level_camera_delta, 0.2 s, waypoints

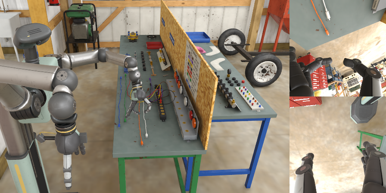R -234 622 631, 0 100 0, -6 0 100, 126, tips 0 -75 145, 23 74 147, 0 74 147, -23 74 147. L -10 856 1301, 20 84 -51, 91 -35 -21, 25, tips 0 22 129, 23 -102 129, 0 -21 130, -23 -96 135. Base. Camera 1057, 0 49 87, 100 0 0

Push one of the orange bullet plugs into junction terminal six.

R500500500500500500500 L496522480502492517501t500500500i500500500m500501500r500496496 B500500500
